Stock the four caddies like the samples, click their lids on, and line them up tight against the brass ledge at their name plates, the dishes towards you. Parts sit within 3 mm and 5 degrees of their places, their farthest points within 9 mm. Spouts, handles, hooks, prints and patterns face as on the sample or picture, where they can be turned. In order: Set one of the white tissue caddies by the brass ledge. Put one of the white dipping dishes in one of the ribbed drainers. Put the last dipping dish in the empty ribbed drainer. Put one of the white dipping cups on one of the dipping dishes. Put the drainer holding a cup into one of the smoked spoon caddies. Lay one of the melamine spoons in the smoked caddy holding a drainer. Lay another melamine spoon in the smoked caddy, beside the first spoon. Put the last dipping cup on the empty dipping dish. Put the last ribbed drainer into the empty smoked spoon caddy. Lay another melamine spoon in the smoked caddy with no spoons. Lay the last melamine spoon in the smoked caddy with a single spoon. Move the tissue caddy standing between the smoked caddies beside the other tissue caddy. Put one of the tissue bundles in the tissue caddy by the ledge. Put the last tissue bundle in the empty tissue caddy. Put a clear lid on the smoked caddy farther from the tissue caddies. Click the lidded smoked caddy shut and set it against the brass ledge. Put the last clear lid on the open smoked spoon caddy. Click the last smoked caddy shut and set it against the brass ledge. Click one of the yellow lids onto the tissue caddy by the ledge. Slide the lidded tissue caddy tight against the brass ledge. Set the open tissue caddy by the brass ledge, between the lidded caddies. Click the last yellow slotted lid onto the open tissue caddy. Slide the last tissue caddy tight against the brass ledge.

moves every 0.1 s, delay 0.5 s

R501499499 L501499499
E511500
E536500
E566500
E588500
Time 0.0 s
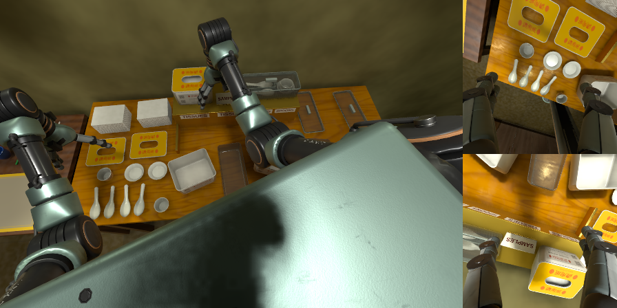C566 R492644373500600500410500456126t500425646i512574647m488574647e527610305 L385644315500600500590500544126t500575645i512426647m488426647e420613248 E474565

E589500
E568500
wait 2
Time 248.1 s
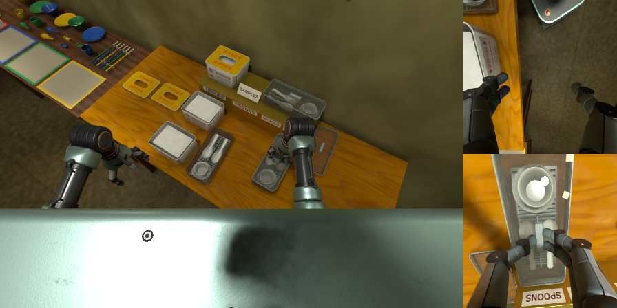C566 R550685329495600502416494554007t500487645i512511647m488511646e554626248 L413671312500600500446500416102t500560645i512441647m488442647e402616233 E500565

R506503508t500511496i500491497m500492497
R505501506t500504499i500497499m500497499
R504500504t500499500i500501500m500501500
R502499502t500498500i500502500m500502500
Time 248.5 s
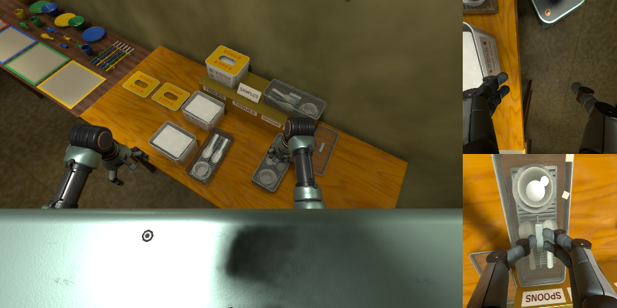C566 R551685330494600502416494554007t500487645i512511647m488511646e555626250 L413671312500600500446500416102t500560645i512441647m488442647e403616233 E500565

Rt500497500i500503500m500503500
Rt500496500i500504500m500504500
Rt500495500i500505500m500505500
R501500499
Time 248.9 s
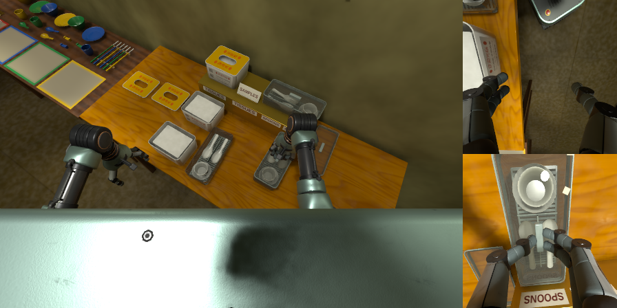C566 R553687333493600500416495554008t500487645i512512647m488512646e557626254 L413671312500600500446500416102t500560645i512441647m488442647e402616233 E500565

hold
Ri500502500
Rm500501500
hold
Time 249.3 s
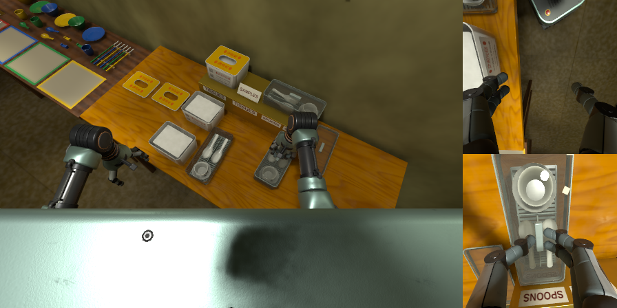C566 R553687335493600500416494554014t500484646i512515647m488515646e558625255 L413671312500600500446500416102t500560645i512441647m488442647e403616234 E500565

hold
R501492499
R501485499t500498500i500502500m500502500
R504478499
R509474498
R525478496500499500500
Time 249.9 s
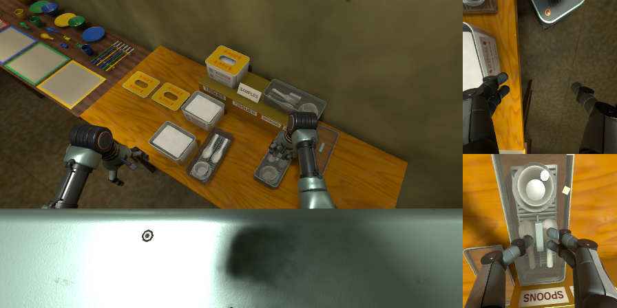C566 R553687335493600500416495554022t500480646i512519647m488519647e558626255 L413671312500600500446500416102t500560645i512441647m488442647e402616233 E500565

R541487494
R553497494501499500500
R560504498501498500500
R561508507501498500500
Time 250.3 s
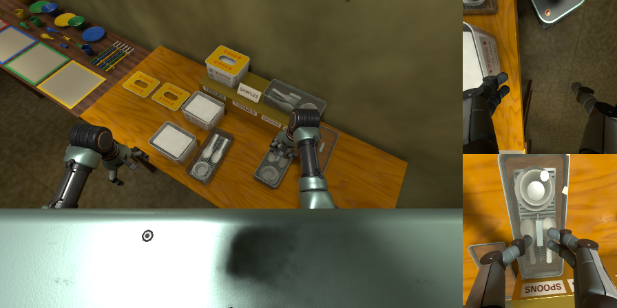C566 R554682334493600500416494554024t500479646i512520647m488520647e558626255 L413671312500600500446500416102t500560645i512441647m488442647e402616233 E500565

R559508518501498499500
R553509528501499499500
R546511533502499499500
R536520530
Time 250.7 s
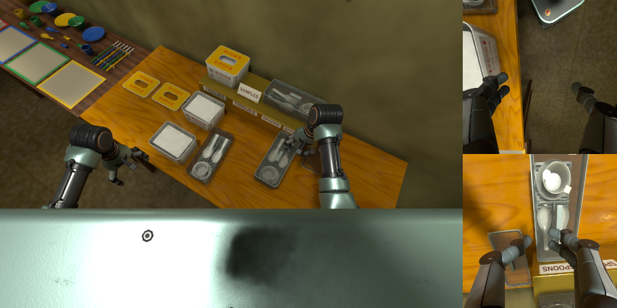C566 R569676333494600500415494553026t500478646i512521647m488521647e573625253 L413671312500600500446500416102t500560645i512441647m488442647e403616233 E500565

R525528522501499499500
R514529512
R506526505
R501516500
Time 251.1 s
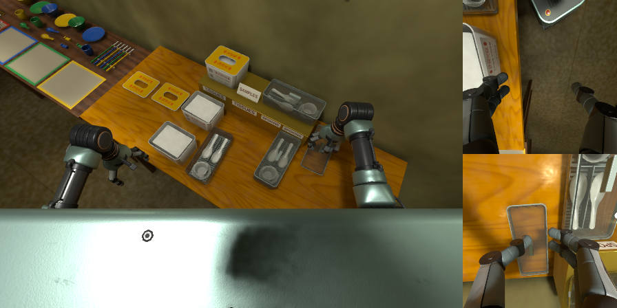C566 R593680340494600501414494550026t500478646i512521647m488521647e590619260 L413671313500600500446500416102t500560645i512441647m488442647e402616234 E500565

hold
hold
hold
hold
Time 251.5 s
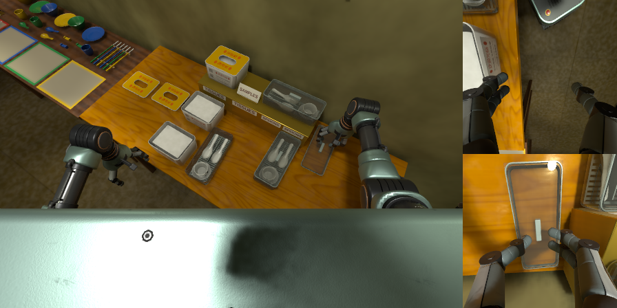C566 R606691350495600502413494549026t500478646i512521647m488521647e591613273 L413671312500600500446500416102t500560645i512441647m488442647e402616233 E500565

hold
hold
hold
R499505499
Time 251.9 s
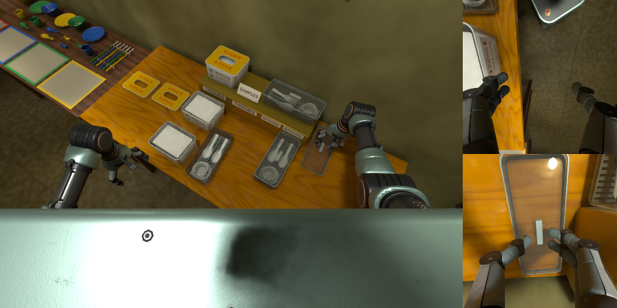C566 R606695351495600503413494549026t500478646i512521647m488521647e590613275 L413671312500600500446500416102t500560645i512441647m488442647e402616233 E500565

R499512499t500505500i500495500m500496500
R499514499i500494500m500495500
R499512499t500505500i500494500m500495500
R500506499t500505500i500494500m500495500
Rt500505500i500494500m500495500
Rt500505500i500494500m500495500
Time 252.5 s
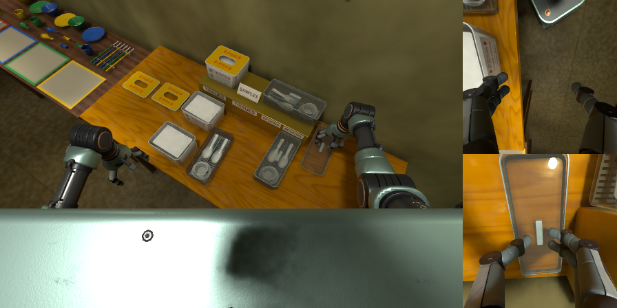C566 R606696351495600503413494549026t500478646i512521647m488521647e590613276 L413671312500600500446500416102t500560645i512441647m488442647e402616233 E500565

Rt500505500i500496499m500495500
Rt500502500i500497499m500499500
R500500499t500507497i500493497m500495498
Rt500512494i500489495m500491496
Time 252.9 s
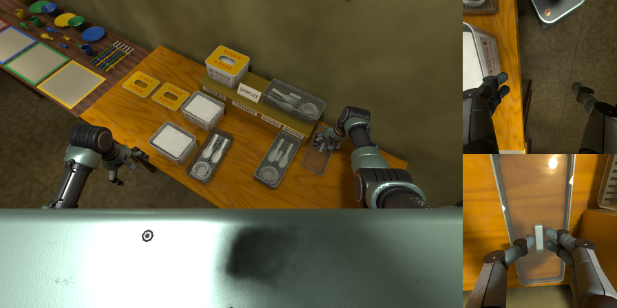C566 R606701350495600502413494549015t500484646i512515647m488516647e589612278 L413671312500600500446500416102t500560645i512441647m488442647e402616233 E500565

Rt500516492i500486494m500488495
R500498498
R499492497500499500500m500488495
R500484494
R499478484500497500500
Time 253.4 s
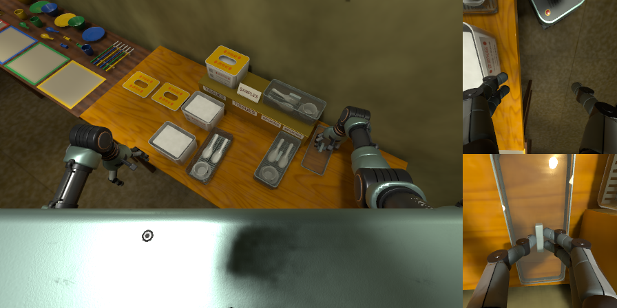C566 R606701351495600503413495549009t500487646i512512648m488513647e589612278 L413671312500600500446500416102t500560645i512441647m488442647e402616233 E500565

R497475471500494500500
R495476458500491500500
R493478449500488500500
R489479445500485500500
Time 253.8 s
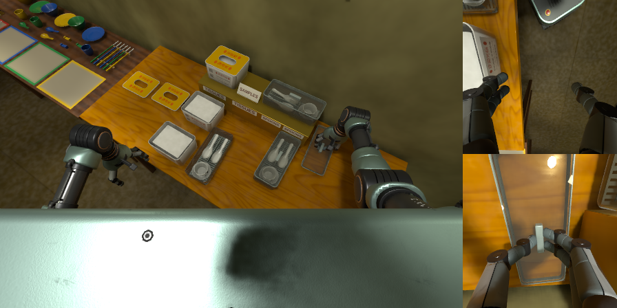C566 R606700350495600502413495549007t500488645i512511647m488512647e589612277 L413671312500600500446500416102t500560645i512441647m488442647e402616233 E500565

R482479447500484501500
R470479455500483501500
R459479467500482500500
R449480481500483500500
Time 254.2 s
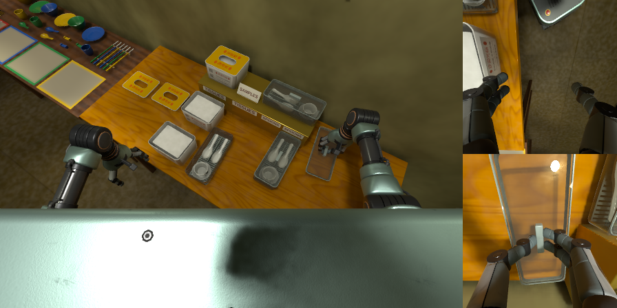C566 R605691339496600502409495542007t500488645i512511647m488512647e594617260 L413671312500600500446500416102t500560645i512441647m488442647e402616233 E500565

R442481493499483501500
R443484500499485501500
R448488502500488500500
R459494502500492500500
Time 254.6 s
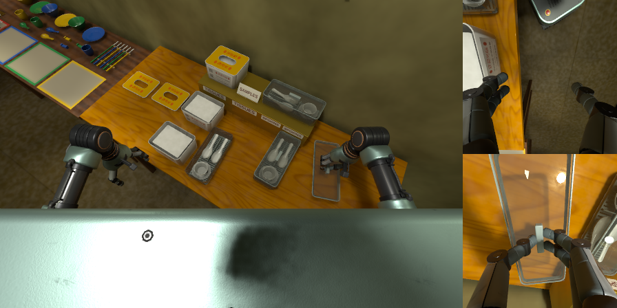C566 R596682318495600501402495520007t500488645i512511647m488512647e601617238 L412671313500600500446500416102t500560645i512441647m488442647e402616234 E500565

R475501501500495500500
R488503500
hold
R501500499
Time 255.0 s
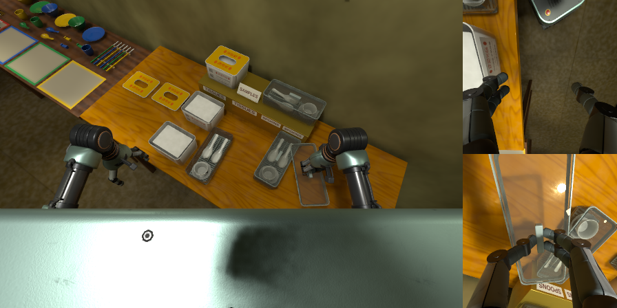C566 R574674313495600500400495495007t500488645i512511647m488512646e583625234 L413671313500600500446500416102t500560645i512441647m488442647e402616234 E500565

hold
hold
B501503499
R500499499 B502508495
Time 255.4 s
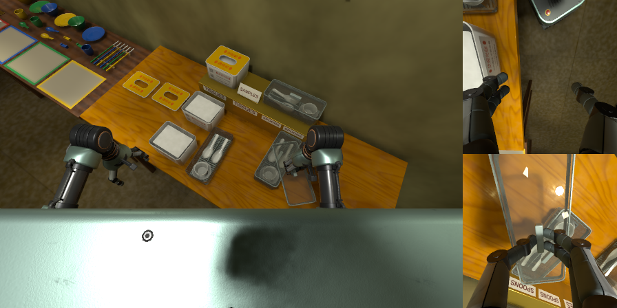C566 R561674313495600499401495486007t500488645i512511647m488512646e565627235 L413671312500600500446500416102t500560645i512441647m488442647e403616234 E500565

B504515490
B506522485
B508530481
B509537477
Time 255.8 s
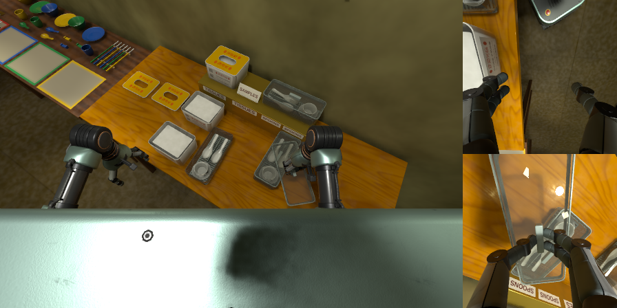C566 R561674313495600499401495486007t500488645i512511647m488512646e565627235 L413671312500600500446500416102t500560645i512441647m488442647e402616234 E500565

B511543473
B513547470
B515552466
B516558462
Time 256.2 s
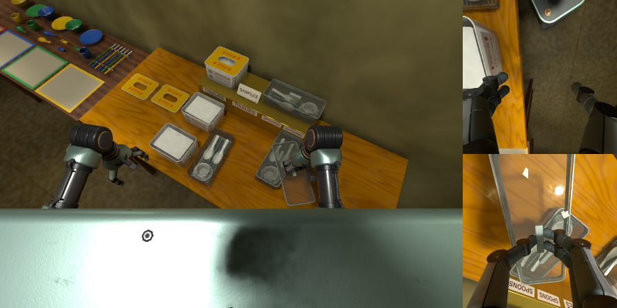C566 R560674314495600499401494486007t500488645i512511647m488512646e563627236 L412671313499600500446500416102t500560645i512441647m488442647e401616234 E500565

B518562460
B519564459
B519567457
B520570454
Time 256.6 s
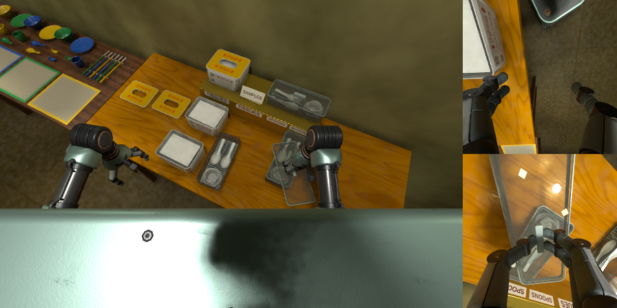C566 R561674314495600500401495486007t500488645i512511647m488512646e565627236 L413671313500600500446500416102t500560645i512441647m488442647e403616234 E500565

B521571454
B521570455
B520569455
B520569455
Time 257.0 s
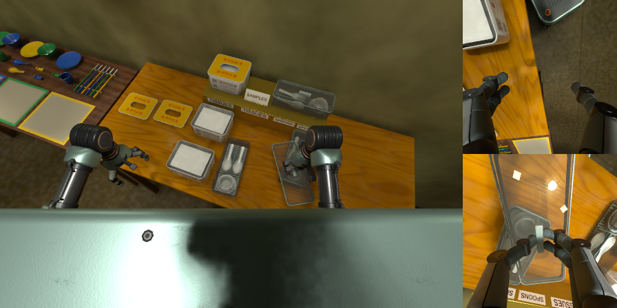C566 R561674314495600500401495486007t500488645i512511647m488512646e565627236 L413671313500600500446500416102t500560645i512441647m488442647e402616234 E500565

B519567456
B519565458
B517560461
B516556464
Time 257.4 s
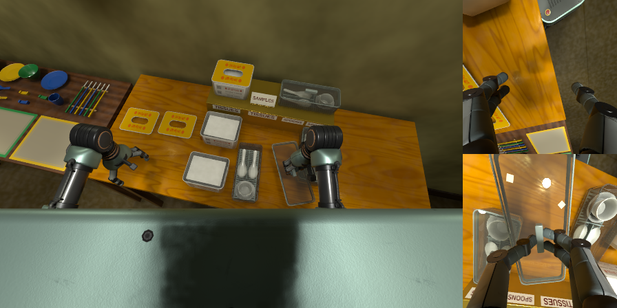C566 R561674314495600500401495486007t500488645i512511647m488512646e565627235 L413671313500600500446500416102t500560645i512441647m488442647e403616234 E500565

B514551467
B513546470
B511540474
B509535477
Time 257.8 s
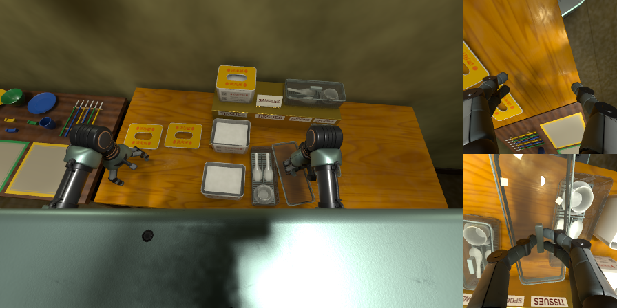C566 R561674314495600500401495486007t500488645i512511647m488512646e565627235 L413671313500600500446500416102t500560645i512441647m488442647e403616234 E500565

B507528481
B505521486
B504514492
B502507496
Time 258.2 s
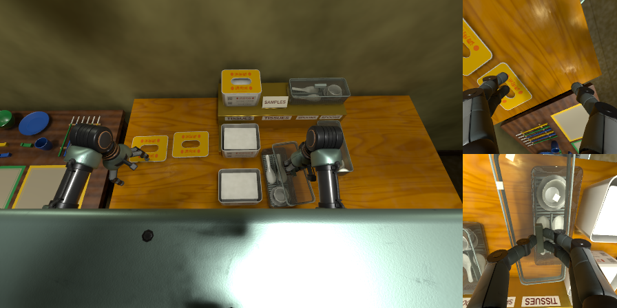C566 R562674313495600499401495486007t500488645i512511647m488512646e566627235 L413672312500600500446500416102t500560645i512441647m488442647e404616233 E500565

hold
hold
hold
hold
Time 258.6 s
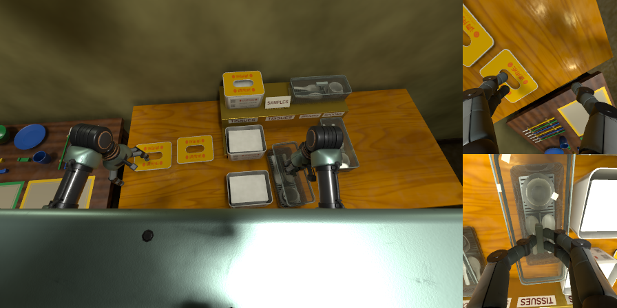C566 R562674313495600499401495486007t500488645i512511647m488512646e566627235 L413672312500600500446500416102t500560645i512441647m488442647e404616233 E500565

hold
hold
hold
hold
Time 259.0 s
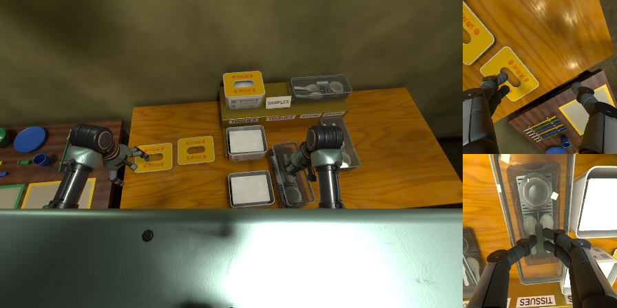C566 R561674313495600499401495486007t500488645i512511647m488512646e565627235 L413671312500600500446500416102t500560645i512441647m488442647e403616233 E500565

R501505499
R500511499
R499514499500499500500
R499513500
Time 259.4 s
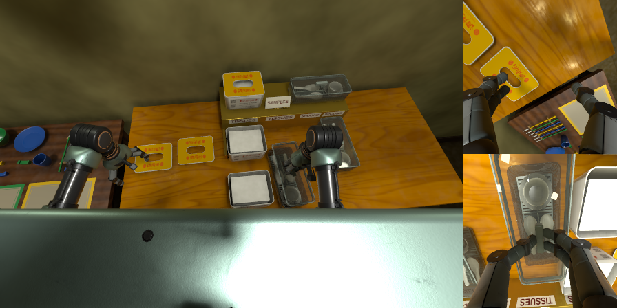C566 R561674313495600499401495486007t500488645i512511647m488512646e565627235 L413671312500600500446500416102t500560645i512441647m488442647e403616234 E500565

R500507500
R501501499
hold
hold
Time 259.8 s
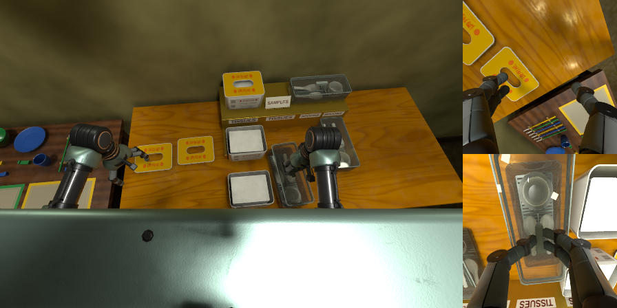C566 R561676314495600499401495486007t500488645i512511647m488512646e564627235 L413671312500600500446500416102t500560645i512441647m488442647e402616234 E500565

hold
hold
Ri500487495m500487494
hold
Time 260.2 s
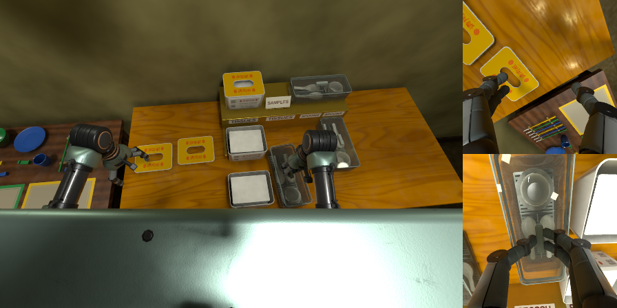C566 R561680314495600499401495486007t500488645i512511647m488512646e564627235 L413671312500600500446500416102t500560645i512441647m488442647e403616233 E500565

hold
R500508500
R500515501499500500500t500511495i500490496m500491496
R500516501t500504499i500497499m500497499
R500511500t500499500i500501500m500501500
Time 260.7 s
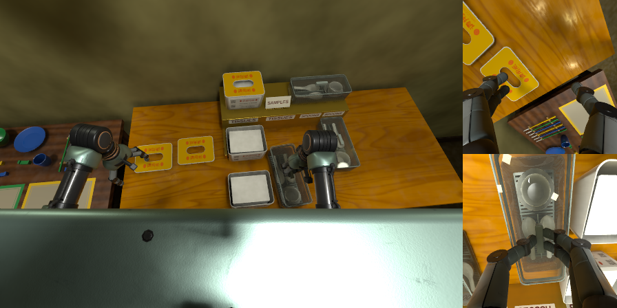C566 R561680314495600499401495486007t500488645i512511647m488512646e564627235 L413671312500600500446500416102t500560645i512441647m488442647e403616234 E500565

R500506499t500498500i500502500m500502500
Rt500497500i500503500m500503500
Rt500496500i500504500m500504500
Ri500505500m500504500
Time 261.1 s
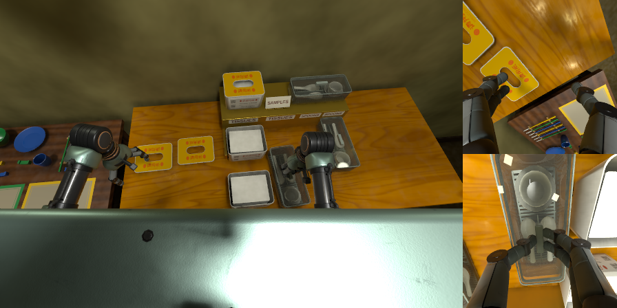C566 R561684314495600498401495486007t500488645i512511647m488512646e564627235 L413671313500600500446500416102t500560645i512441647m488442647e402616234 E500565

Ri500503499m500502500
Rm500501500
hold
hold
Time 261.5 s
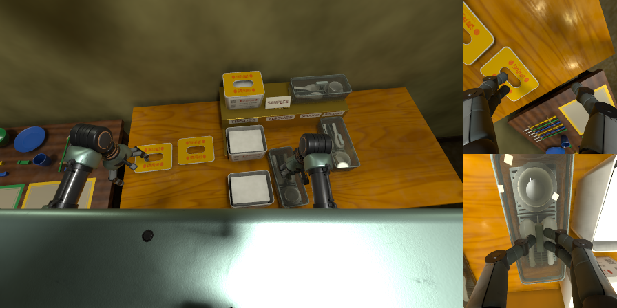C566 R560687314495600498401495486013t500485646i512514647m488514646e564627235 L413671312500600500446500416102t500560645i512441647m488442647e402616234 E500565

R501504499
R501510498
R501515498500499501500
R499520497
R499521497t500496501
R498519497t500494503i500502501m500502501
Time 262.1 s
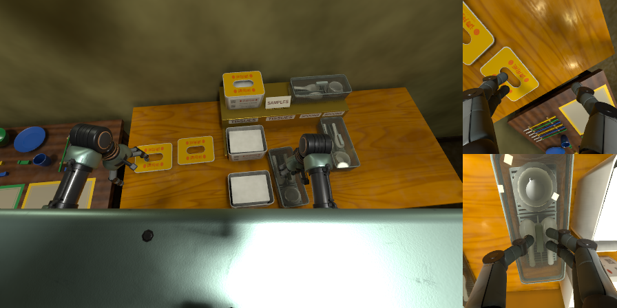C566 R560687314495600498401495486018t500482646i512517646m488517647e564627235 L413671312500600500446500416102t500560645i512441647m488442647e402616234 E500565

R499510498t500493503m500503501
R499501498t500493504i500503502
R499498499t500492504i500504501m500504501
R500498499t500498502i500497500m500497500
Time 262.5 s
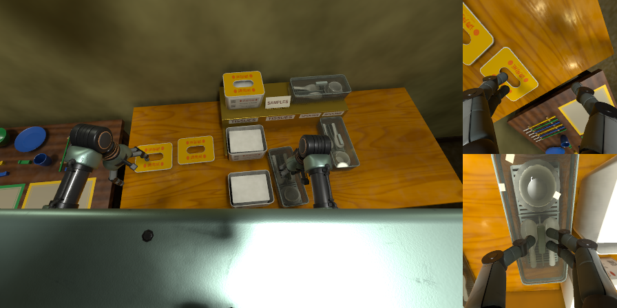C565 R561688316496600500401496485016t500484644i512518646m488518646e564627237 L413671313500600500446500416102t500560645i512441647m488442647e403616235 E500565

Rt500503501i500494500m500495500
Rt500506500
R501500498t500506500i500494500m500495500
Rt500506500i500494500m500495500
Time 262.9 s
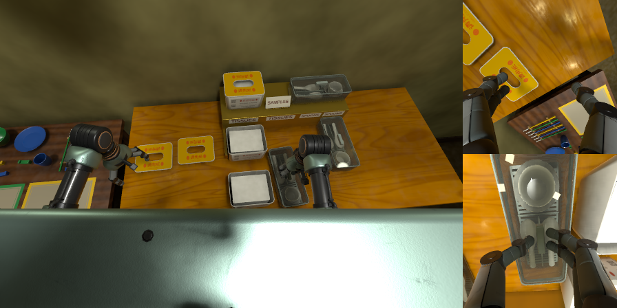C566 R561688315495600499401495485019t500482644i512519647m488519647e564627236 L413671313500600500446500416102t500560645i512441647m488442647e403616234 E500565

Rt500506500i500494500m500495500
Rt500506499i500499499m500499499
Rt500504498i500496498m500497499
Rt500510495i500491496m500493497
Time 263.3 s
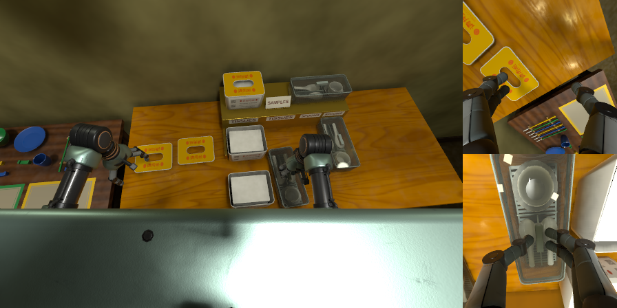C566 R561687314494600498401494485016t500482646i512515647m488516647e564627236 L413671313500600500446500416102t500560645i512441647m488442647e403616234 E500565

Rt500515492i500486494m500488495
Rt500515493m500487495
hold
hold
